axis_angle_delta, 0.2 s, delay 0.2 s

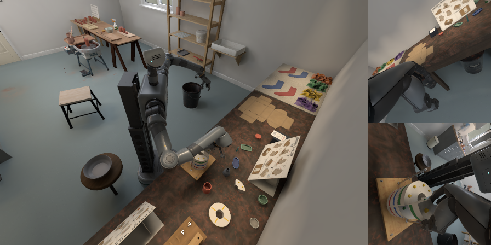R 425 -273 945, 20 33 -92, -96 23 -13, 23, tips 16 18 124, 25 69 125, 6 45 63, -14 43 56. L 518 539 907, 3 -4 -100, -90 44 -5, 31, tips 16 -14 123, 26 -78 125, 6 -44 75, -13 -40 66. Base. Camera 208 -891 1859, 4 69 -72, 100 -2 4

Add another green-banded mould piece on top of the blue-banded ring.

right position: 0.4 0.4 -1.3; rotation: 0.21 -0.25 0.94 3.3; gripper: 0.8; thumb: 0.4 2.1 -0.4; index: -0.2 -2.1 -0.7; middle: 0.0 0.0 0.0; ring: 0.0 0.0 0.0
left gripper: 3.1; thumb: 0.0 0.0 0.0; index: 0.0 0.0 0.0; middle: 0.0 0.0 0.0; ring: 0.0 0.0 0.0
base: 0.0 0.0 0.0
